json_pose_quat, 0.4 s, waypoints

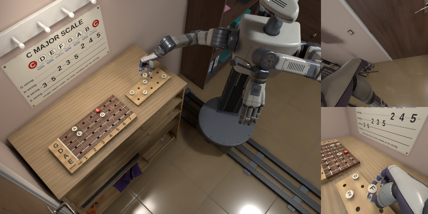R 212 -604 97, 55 -1 -83, -1 -100 0, 11, tips 15 28 124, 16 66 125, 6 44 70, -10 41 62, -21 39 57. L 534 -103 432, 0 0 -100, -100 0 0, 96, tips 15 12 123, 21 -106 124, 4 -106 125, -13 -107 122, -28 -104 102. Base. Camera 1155 -316 1400, -50 -10 -86, -22 98 1
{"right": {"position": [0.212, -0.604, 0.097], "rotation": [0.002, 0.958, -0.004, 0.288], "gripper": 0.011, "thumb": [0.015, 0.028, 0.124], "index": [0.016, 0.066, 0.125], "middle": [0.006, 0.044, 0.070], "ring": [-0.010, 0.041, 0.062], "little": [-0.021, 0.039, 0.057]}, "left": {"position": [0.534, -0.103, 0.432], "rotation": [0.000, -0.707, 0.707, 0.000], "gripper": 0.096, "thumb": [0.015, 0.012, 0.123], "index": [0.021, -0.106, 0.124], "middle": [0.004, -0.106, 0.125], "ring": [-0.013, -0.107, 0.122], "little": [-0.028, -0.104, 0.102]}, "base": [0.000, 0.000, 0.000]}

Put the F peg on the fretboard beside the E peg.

{"right": {"position": [0.315, -0.666, 0.101], "gripper": 0.000, "thumb": [0.016, 0.039, 0.121], "index": [0.016, 0.054, 0.122], "middle": [0.006, 0.044, 0.066], "ring": [-0.010, 0.040, 0.058], "little": [-0.020, 0.039, 0.054]}, "left": {"position": [0.534, -0.104, 0.431]}}
